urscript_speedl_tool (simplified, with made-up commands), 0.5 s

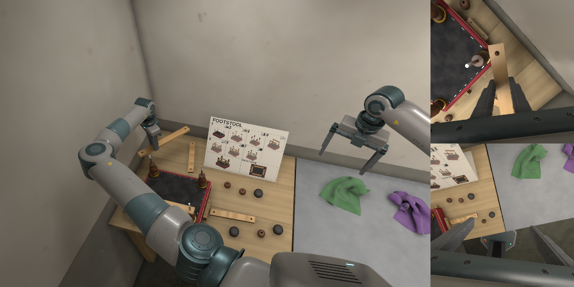R 450 660 488, 0 100 0, 82 0 -57, 128. L -284 951 779, -1 100 0, -64 0 77, 31. Base. Camera 1176, 2 76 64, 100 -3 0

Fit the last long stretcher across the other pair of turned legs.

right: speedl(in_tool([0.000, 0.000, 0.000, 0.00, 0.00, 0.00]), a=5)
right: rq_move(0)
left: speedl(in_tool([-0.029, -0.065, -0.063, 0.01, -0.01, 0.70]), a=5)
left: rq_move(254)
set_base([0.000, 0.000, 0.000])
